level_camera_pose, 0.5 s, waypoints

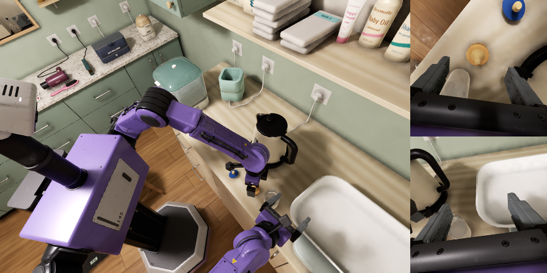R 152 700 180, 68 45 58, 65 0 -76, 94. L 57 790 315, 0 100 0, 33 0 94, 94. Camera 878, -14 81 57, 98 18 0
R538675295568545558565500424094 L514697329500600500533500594094

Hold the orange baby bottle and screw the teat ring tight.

R538675295568546558565500424094 L514705328500600500533500595070
